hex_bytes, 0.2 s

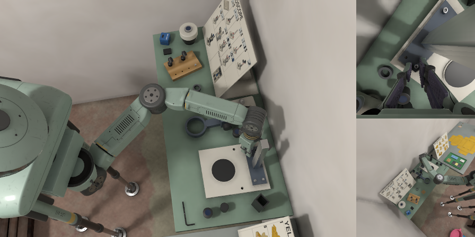R 165 1246 426, 1 100 -9, -67 -6 -74, 18. Base. Camera 1295, -9 90 42, 100 10 0

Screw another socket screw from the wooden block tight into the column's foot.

7F98038007FE8046B9D99800800800
